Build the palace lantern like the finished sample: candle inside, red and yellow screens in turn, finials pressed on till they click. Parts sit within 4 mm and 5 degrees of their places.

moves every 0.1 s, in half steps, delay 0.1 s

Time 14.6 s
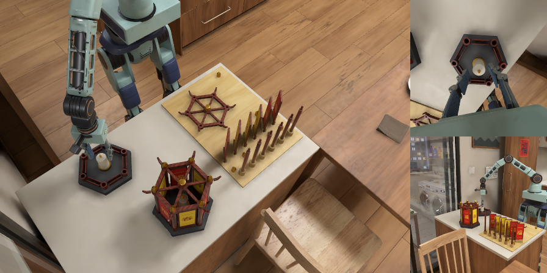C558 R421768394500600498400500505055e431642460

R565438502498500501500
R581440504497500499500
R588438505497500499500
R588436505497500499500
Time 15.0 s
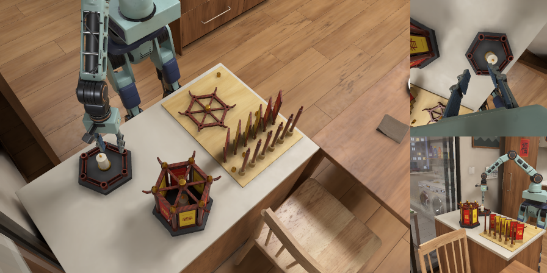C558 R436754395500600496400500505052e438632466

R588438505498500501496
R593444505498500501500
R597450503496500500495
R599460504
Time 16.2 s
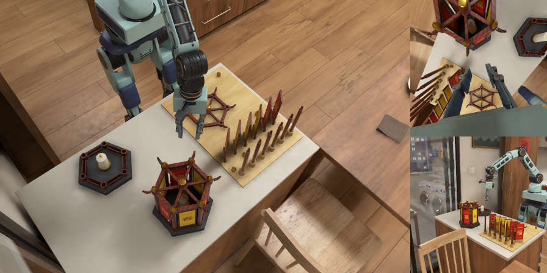C558 R502735399499599489400500505041e468626477

R609502506
R609502506496500500500
R609502506495500498497
R611500505495498498500
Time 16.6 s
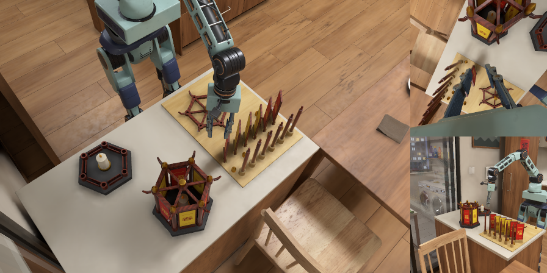C558 R525735400499599486400500505038e480632477

R608500504
R606502505496500500500
R600504506496500500497
R580512506
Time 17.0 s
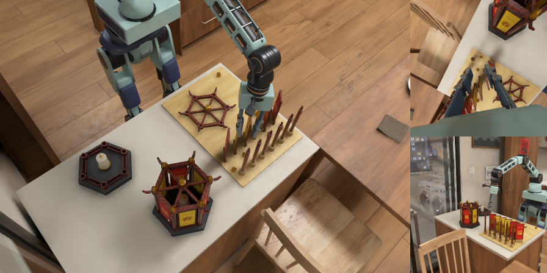C558 R549735402499599484400500505035e492643477

R556522502497500499500
R529526500
R511526499
R502516499
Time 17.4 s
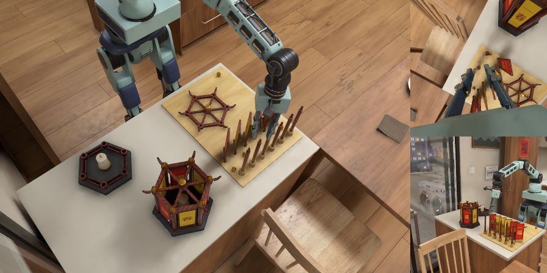C558 R559740402499598482400500505034e500653477

R500508500
R500502500499500498500
hold
hold
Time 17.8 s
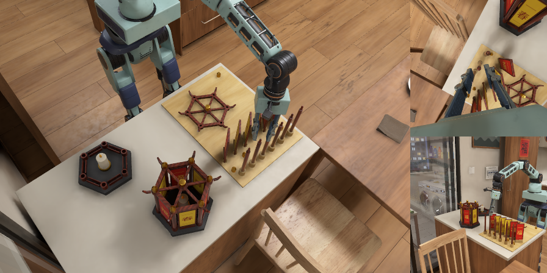C558 R559741402499598482400500505034e500654476

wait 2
R500510500
R499522498
R499540498
R498550496
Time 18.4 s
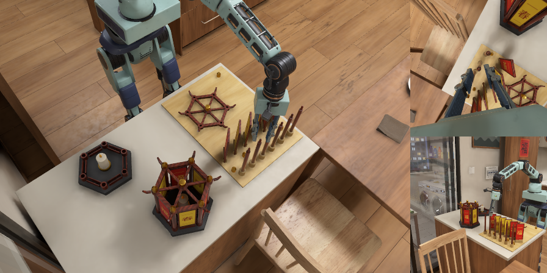C558 R559744402500598482400500505034e500654476

R499552498
R500546500
R500532500
R502520499
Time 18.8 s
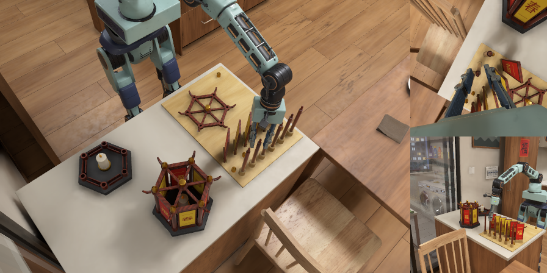C558 R559754402499598482400500505034e502659475

R500510500
hold
hold
R500498500500500500474
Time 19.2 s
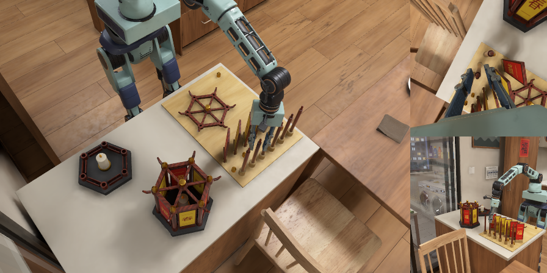C558 R559757402499598482400500505034e502660474

hold
hold
hold
hold
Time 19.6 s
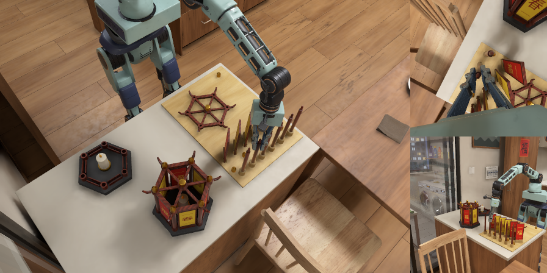C558 R559757402499598482400500505013e502660474

hold
hold
hold
R500486500
R500468500
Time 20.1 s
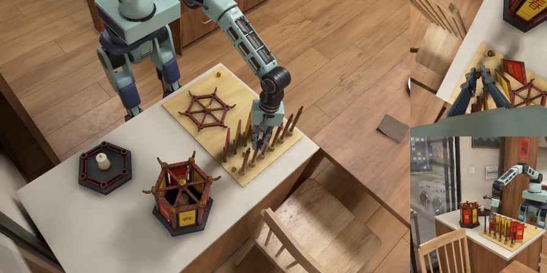C558 R559757402499598482400500505013e502660474

R500444500
R496426500
R479412503
R459410506
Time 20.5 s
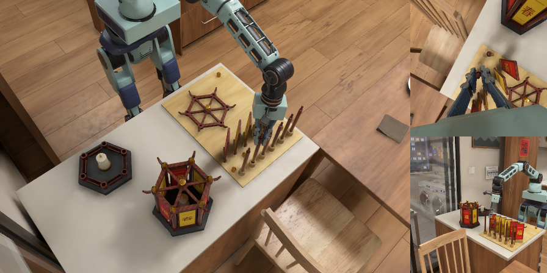C558 R559746402500598482400501505013e501655476

R446406508
R444408508
R442410508
R442410508
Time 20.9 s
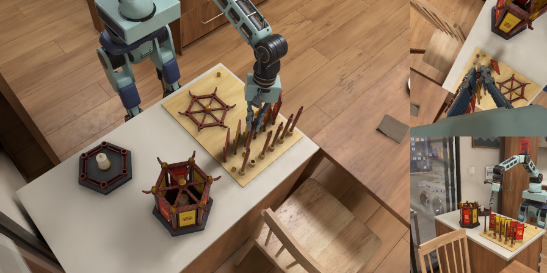C558 R548726403500598481400501505013e492638481

R439410507
R435416504
R422436499
R409458490
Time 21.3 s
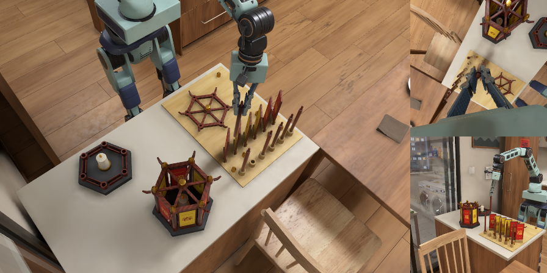C558 R535707405500598481400501505013e482626486

R400488481
R398514475
R400532472
R404536470e457492485
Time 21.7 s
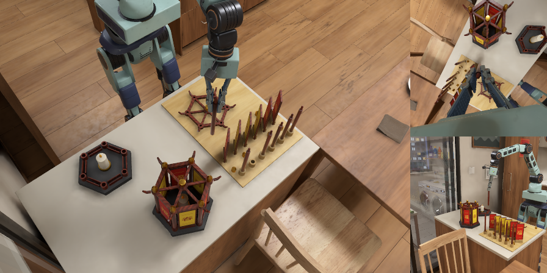C558 R514703401500598482400501505013e472619488

R405538472e458496482
R405540472e466500483
R403540473
R403540473
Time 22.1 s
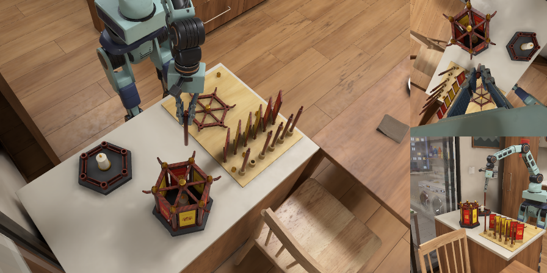C558 R493711394500598482400500505013e463618485

R403538473
R405540472
R404540470500500500500
R405538472
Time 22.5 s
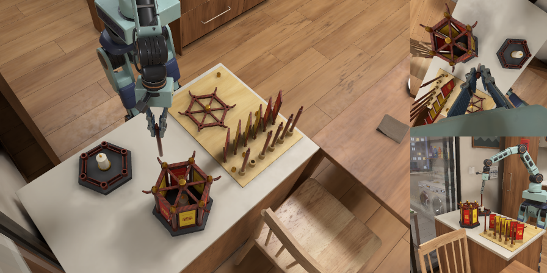C558 R473720388499598482400500505013e456620481

R402538471
R404538470
R405540472500500500500
R403540473
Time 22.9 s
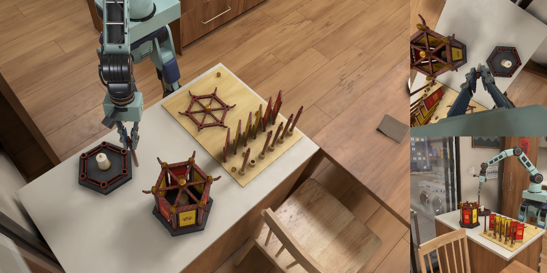C558 R452728381500598482400501505013e448624474

R402540471
R408540473
R428542479
R448542484
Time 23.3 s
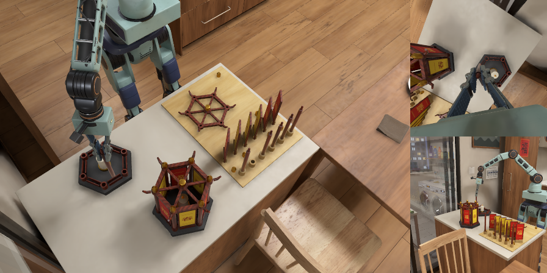C558 R431737375500598482400501505013e438632466

R472536491
R490528498
R500516500
hold
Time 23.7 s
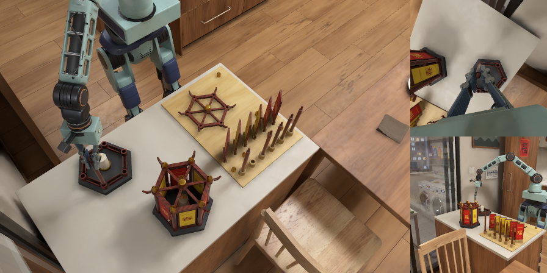C558 R424745373500598482400501505013e434637463

hold
hold
R500500500
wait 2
R499506503
R499510503
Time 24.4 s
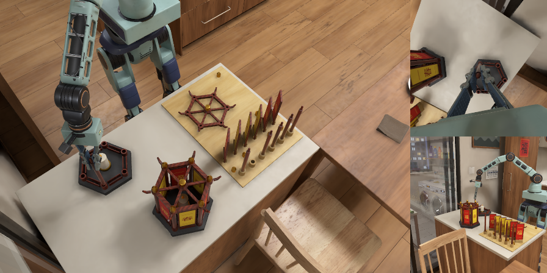C558 R424746373500598482400500505013e434637462

R498514501
R500514500
R500520500
R500532500
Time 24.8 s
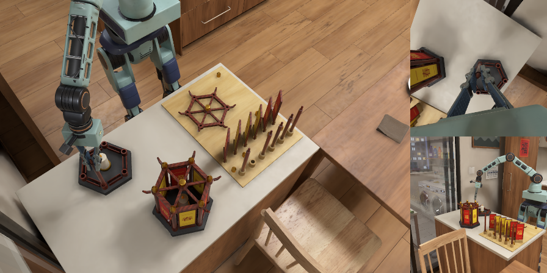C558 R424748373500598481400501505013e434638462

R501542502
R501548506
R503536505
R503528505
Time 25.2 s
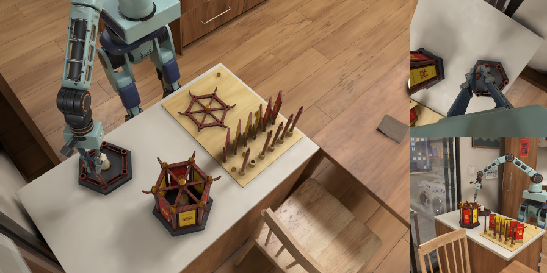C558 R423751373499598480400500505014e434639461

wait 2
R500528504
R500532504
R501536506
R503536505
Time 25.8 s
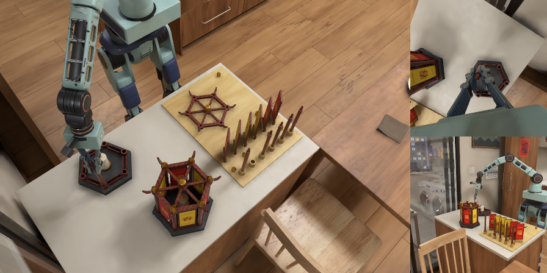C558 R423752373500598480400501505014e434640461

R503530505
hold
hold
hold
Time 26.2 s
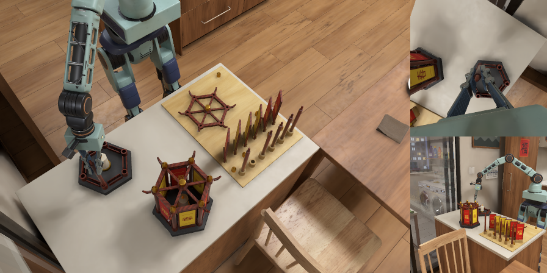C558 R424754373500598481400501505013e434640460

R500516504
R500512504
R500508504
R500504504503500501521
hold
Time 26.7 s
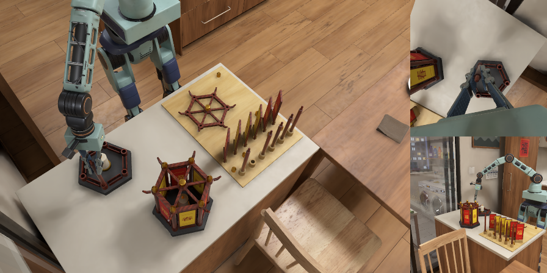C558 R424754373500598481400501505013e434640460

R500500500
hold
hold
hold
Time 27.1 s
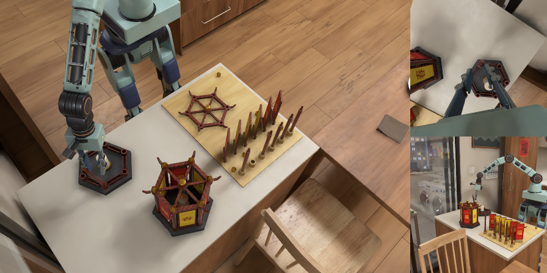C558 R424754373499598482400500505034e434640460

hold
hold
hold
hold
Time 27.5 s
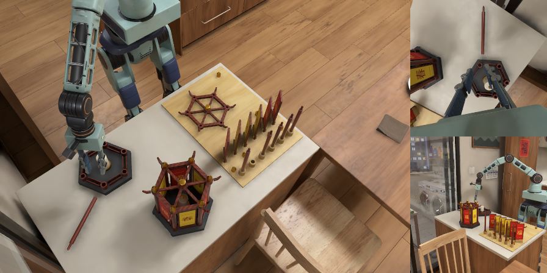C558 R424754373499598482400500505034e434640460

hold
R500486500
R500466500
R500438500
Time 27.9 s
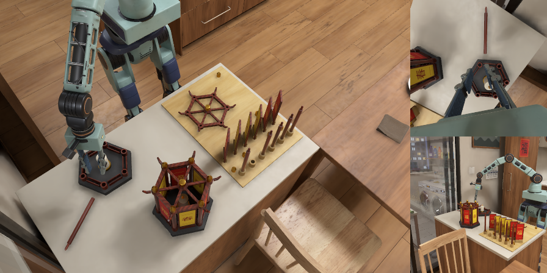C558 R424753373499598482400500505034e434640461

R503422501
R517426503
R536448510502498499500
R564472519
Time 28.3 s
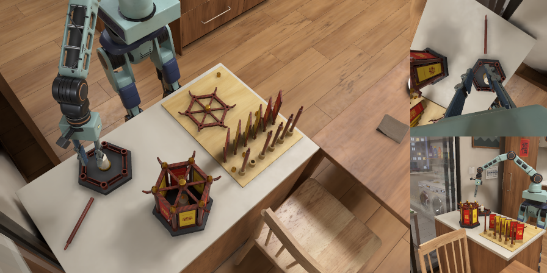C558 R425738374499598481400500505034e436633465

R586490528500496500500
R600498530500496500500
R604500533500496500500
R606502532500496500500
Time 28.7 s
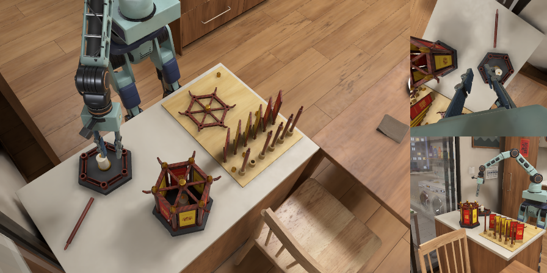C558 R442734379500598482400500502034e443627470

R604500533500496500500
R604500533502496499500
R603500531502496499500
R606500528502494499500
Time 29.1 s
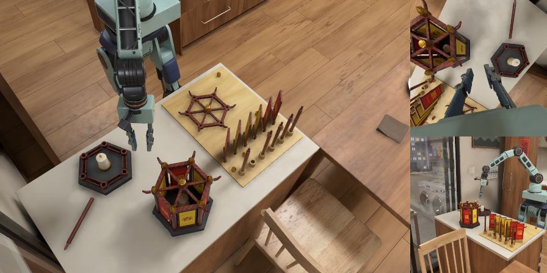C558 R465735386500598482400500500034e454624475

R606500523
R608500518500496500500
R609502511500496500500
R611502505500496500500
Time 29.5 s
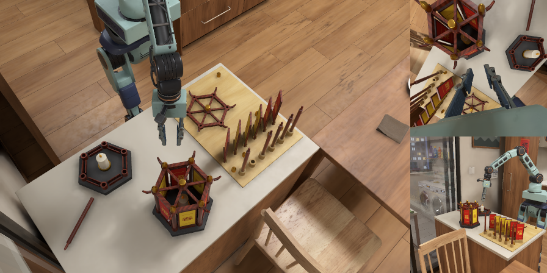C558 R488734392501598482400500496034e464624478

R609500502499496498500
R609500502499494498500
R608500500
R609502497500496500500
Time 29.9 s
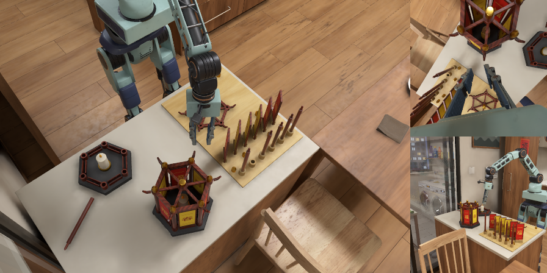C558 R512734393502598482400500493034e475630477

R612500498500496500500
R608500500499494498500
R601502499
R581512499499496498500
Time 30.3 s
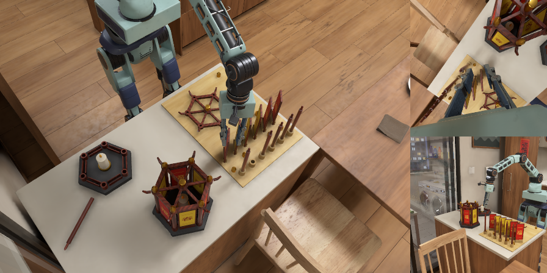C558 R535734393502598483401500490034e487640474

R559522499
R530528499
R511526499
R502516499
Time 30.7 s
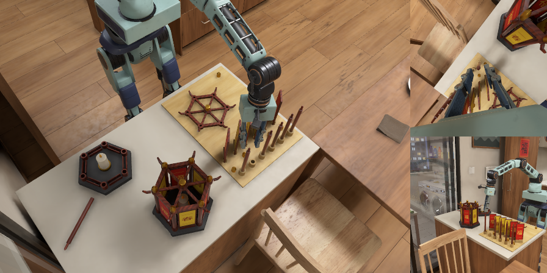C558 R548738393502598483401500488034e494651472

R500508500
hold
hold
hold
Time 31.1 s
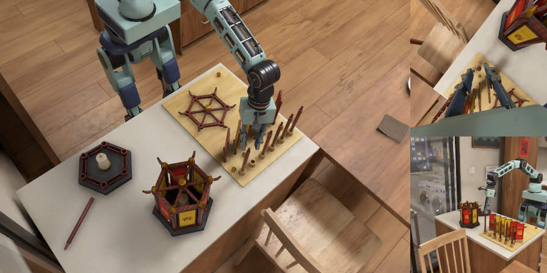C558 R549741393503598483401501488034e494652472

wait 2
R500510500
R500522500
R500540500
R500550500
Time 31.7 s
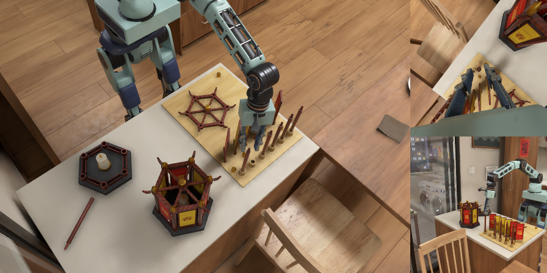C558 R549744393503598483401501488034e494652472

R500554500
R500548500
R500534500
R500522500
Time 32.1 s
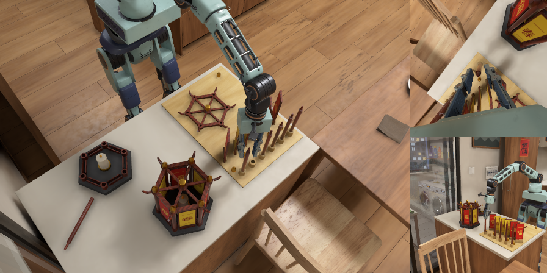C558 R549755393503598483401501488034e496657470

R500510500
hold
hold
R500500500500500500474
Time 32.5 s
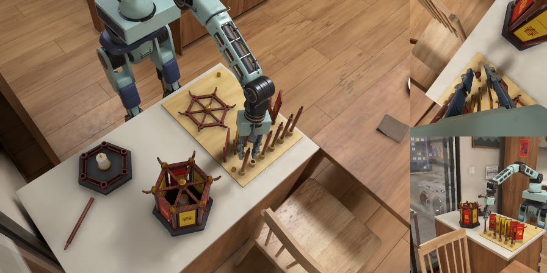C558 R549757393503598483401501488034e496658470

hold
hold
hold
hold
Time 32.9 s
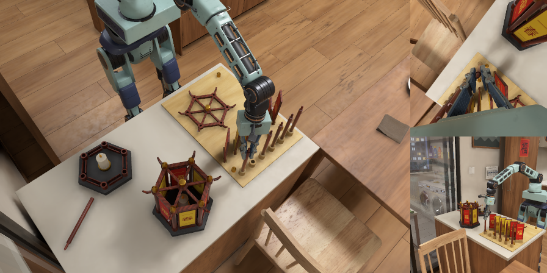C558 R549757393503598483401501488013e496658470

hold
hold
hold
R499484498
R499466498
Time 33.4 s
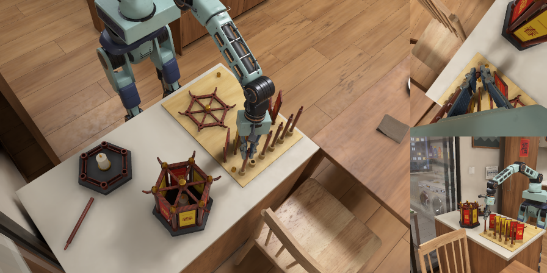C558 R549757393503598483401501488013e496658470

R500446500
R494438501
R475450503501502502500
R451470503501504502500
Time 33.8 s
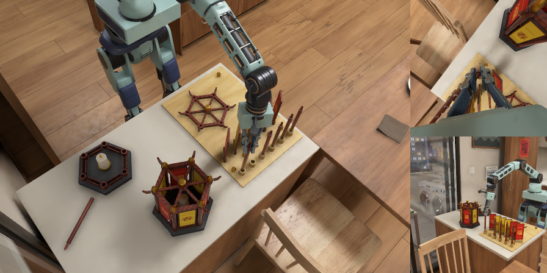C558 R548745393503598482401501488013e494653471

R422488503500506500500e454440506
R399494506500506500500
R388496506502506499500
R386496507503508501500
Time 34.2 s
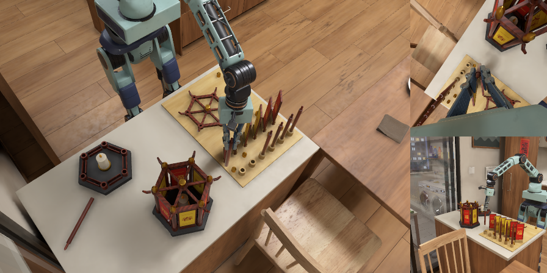C558 R530743394502598482400501492013e486641473

R388498506501508502500
R391498507501508502500
R391498507501508502500
R388498506502508499500
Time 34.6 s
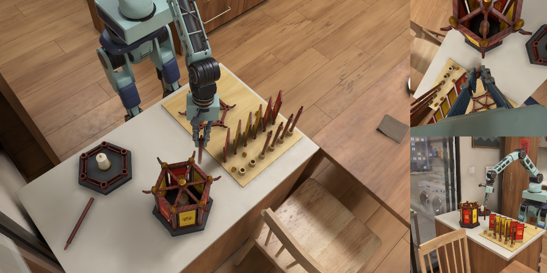C558 R505742395501598482400501498013e474630476

R388498506502508499500
R389496504501508502500
R389496499501508502500
R388498493501508502500
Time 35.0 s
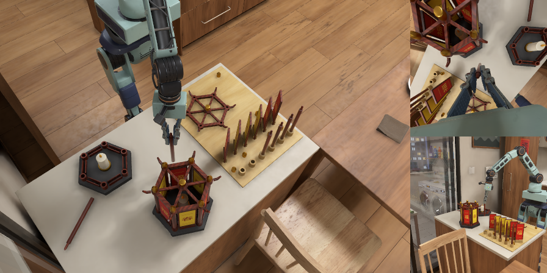C558 R481742396500598482400501504013e463624477

R388498487500508500500
R390498483500508500500
R390498481501508502500
R390498477501508502500
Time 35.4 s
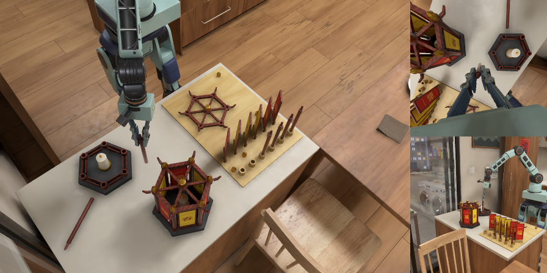C558 R457741393499598483400501510013e452622477

R391498476500508500500
R391498476500508500500
R391498476498508501500
R392498478498508501500
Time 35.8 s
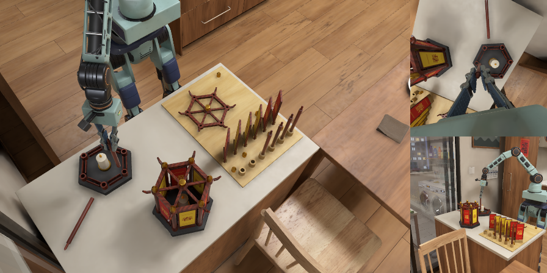C558 R433741387498599483401501516013e442625473

R392498478500508500500
R397500478501508502500
R416508482
R439516487498504501500
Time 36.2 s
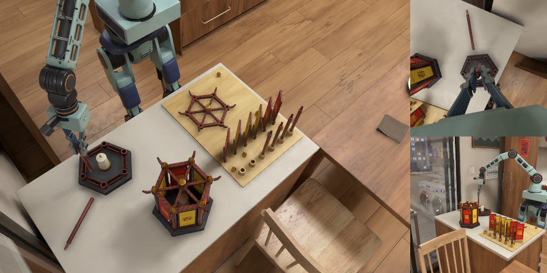C558 R410741382497599484402500521013e432629469

R466524494
R485526496
R499520498
hold
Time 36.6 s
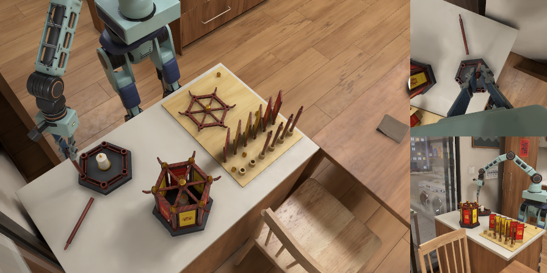C558 R404746381497598483403501522013e427634466

R501502502
hold
hold
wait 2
R500506500
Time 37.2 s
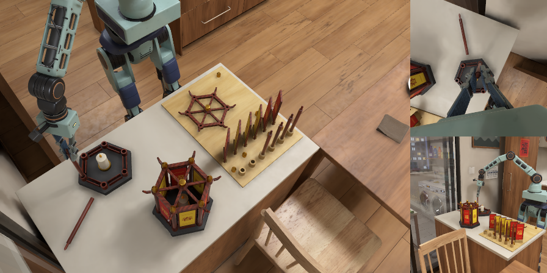C558 R404746381497598483403501522013e427634466

R500510500
R500514500
R500514500
R500522500
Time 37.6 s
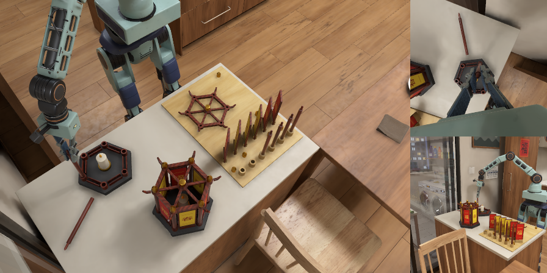C558 R404748381497598483403501522013e427635465

R500534500
R502542504
R501542506
R500526500
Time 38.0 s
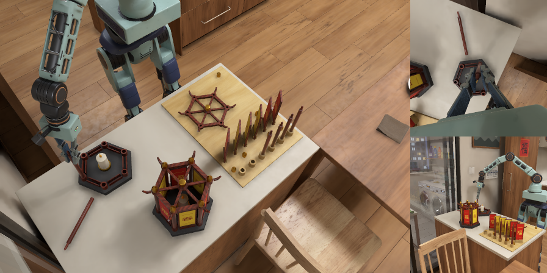C558 R404753381497598483403501522013e427636464

hold
hold
hold
R500500500500500500521
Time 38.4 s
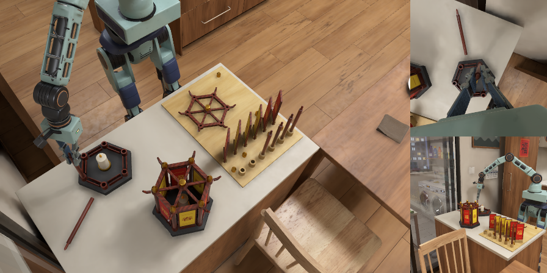C558 R404755381497598483403501523013e427638463

hold
hold
hold
hold
